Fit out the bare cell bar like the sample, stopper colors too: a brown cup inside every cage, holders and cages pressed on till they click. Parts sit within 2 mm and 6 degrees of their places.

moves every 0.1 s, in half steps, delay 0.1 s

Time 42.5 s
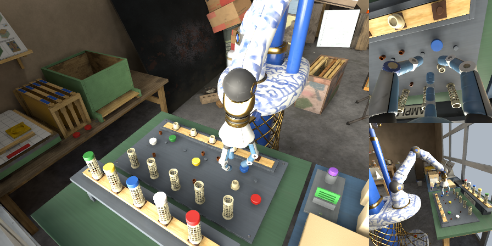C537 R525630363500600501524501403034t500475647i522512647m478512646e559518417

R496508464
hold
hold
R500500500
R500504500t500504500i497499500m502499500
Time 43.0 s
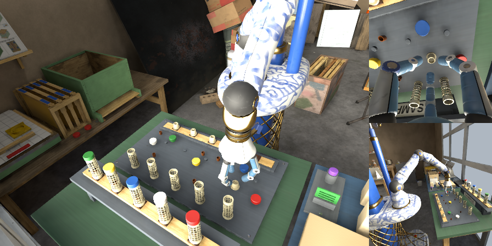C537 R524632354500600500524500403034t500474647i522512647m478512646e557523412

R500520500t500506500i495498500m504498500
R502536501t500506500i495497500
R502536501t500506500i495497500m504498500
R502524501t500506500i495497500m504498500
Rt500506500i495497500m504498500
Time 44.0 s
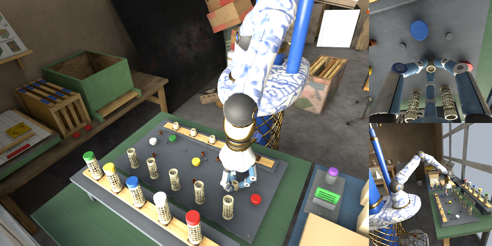C537 R524639354500600500524500403016t500486647i513508647m484509646e557527409

R500486500
R501474503
R514470520i483490489
R531474539
R543478552e533458539
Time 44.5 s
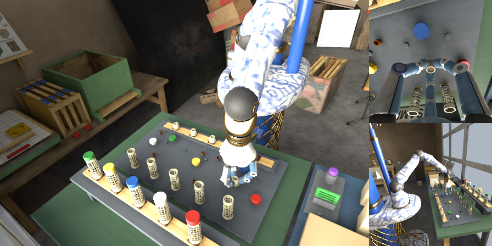C537 R525635356500600500524500403013t500487646i512507646m485509646e558523412

R549482560
R552486563
R550490562
R544496554
R534500542
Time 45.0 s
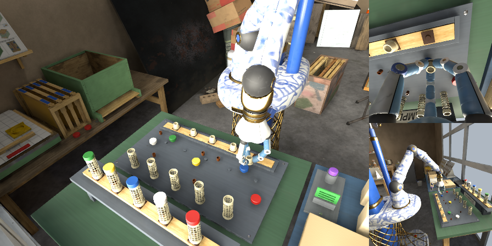C537 R538630371500600499524499403013t500487646i512507646m485509646e565512424

R519502524i483491490
hold
hold
hold
R507506509501500503500
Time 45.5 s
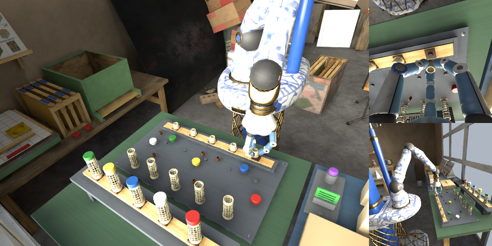C537 R543631377500600500524500403013t500487646i512507646m485509646e566509428

R514512515502500505500
R513514511
R505512504
R501512503i482492490m519489489
R502512501
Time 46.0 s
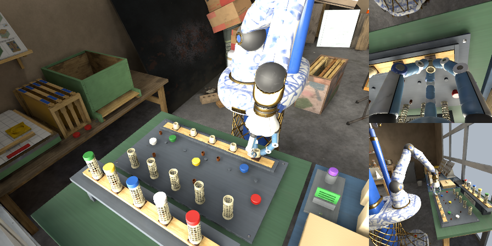C537 R545633379498600501524501403013t500487646i512507646m485509646e569510427

R500514500
R500514500
R500514500
R500516500
hold
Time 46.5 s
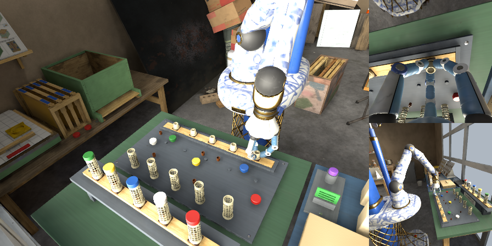C537 R545636379498600501524501403013t500487646i511507646m485508646e568511426

hold
R498504499t500510495i487494493m515493492
R498500499t500503498i495498498m505497498
Rt500499500i501500500m499500500
Rt500499500i501500500
Rt500499500i501501500m499501500
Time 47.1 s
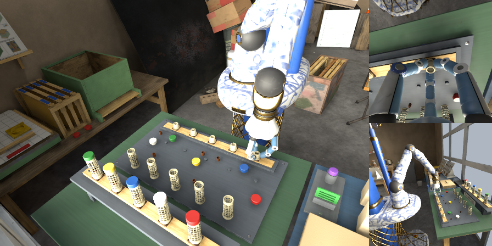C537 R545636379498600501524501403016t500485646i513508646m483509646e568511426

R499498502t500498500i501501500m498501500
R499486502499500497500t500494500i504503500m496503500
R496474501498500495500t500494500i505503500m496503500
R474468501m498502500e488486515
R453468500m500500501
R434478502m502499500
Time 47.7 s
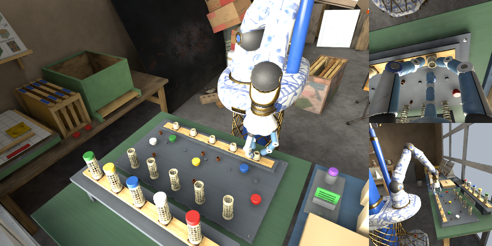C537 R543632379500600500524500403028t500479646i518511646m479512646e566509428

R418492503
R414502503
R418508505
R428514504
R444514503
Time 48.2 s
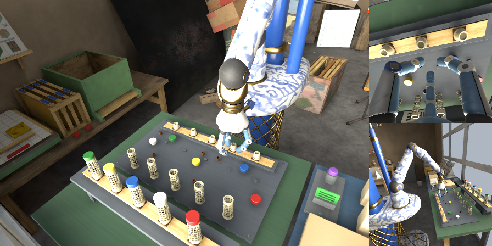C537 R522630380500600500524500403028t500478646i519511646m481511646e556510426

R468510501
hold
hold
hold
R500520500t500502500i498499500m502499500
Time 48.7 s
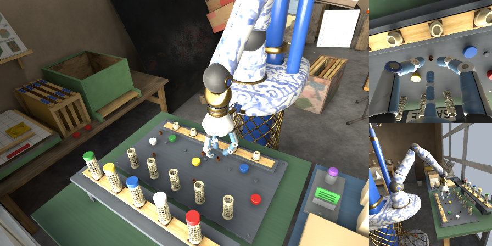C537 R514632380500600500524500403028t500478646i519511646m481511646e552512423

R502538501t500504500i497497500m504498500
R500538500t500504500i497497500
R500524500t500504500i496498500m504498500
R499510502t500504500i496498500m504498500
Rt500504500i496498500m504498500
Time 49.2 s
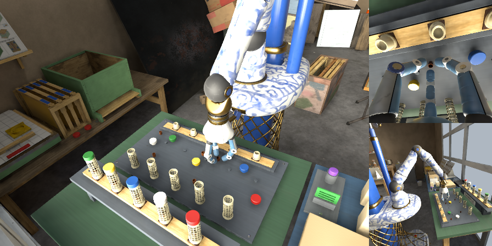C537 R514639380500600500524500403019t500483646i516509646m485509646e550515420

Rt500504500i496498500m504498500
Rt500504500i496498500m504498500
Rt500504500i496498500m504498500
R500498500t500501500i500499500m501500500
R500486500t500503498i496497497m504497497
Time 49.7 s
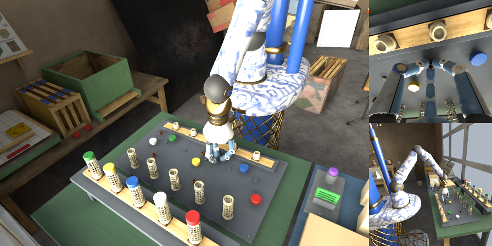C537 R514639381500600500524500403009t500488647i511507647m489506647e550515420

R504472501t500505497i493496495m507495495e515488512
R524460515m507496496
R545454529i494497497m506497497
R553462536
R547476534
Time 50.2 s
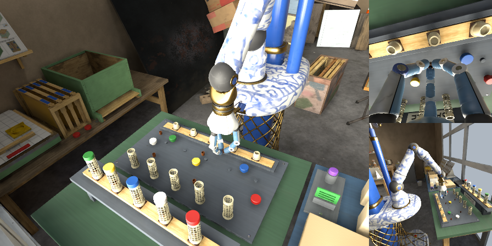C537 R519631384500600499524499403007t500489646i510506646m490506646e555509426

R529488519
R511496506
hold
hold
R506504506
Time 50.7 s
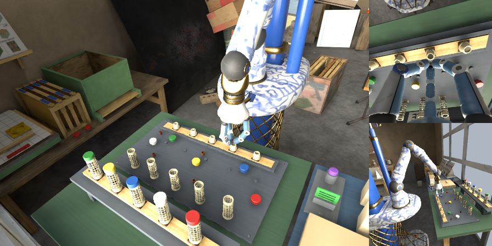C537 R526628388500600500524500403007t500489646i510506646m490506646e558505432

R510510512
R507512509
R503512503
R502514501
R502514501
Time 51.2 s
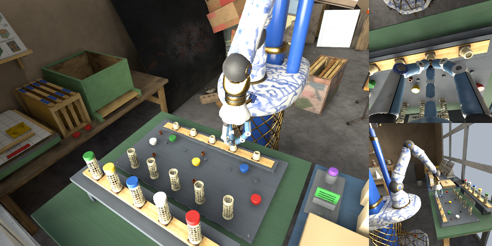C537 R528631390500600500524500403007t500489646i510506646m490506646e558505432

R500508500
hold
hold
Rt500502499i497498499m503498499
R500498500t500500499i499500500m501500500
